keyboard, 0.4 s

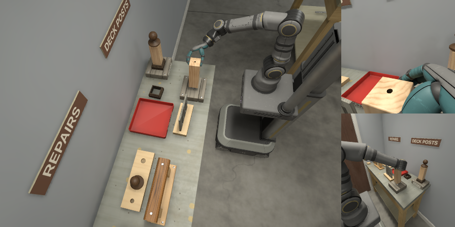R 66 843 718, -15 64 -75, -98 0 19, 50, tips 13 8 105, 18 70 105, 3 71 106. Base. Camera 1879, -7 89 45, 100 8 0

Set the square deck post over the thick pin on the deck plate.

> f6 x15
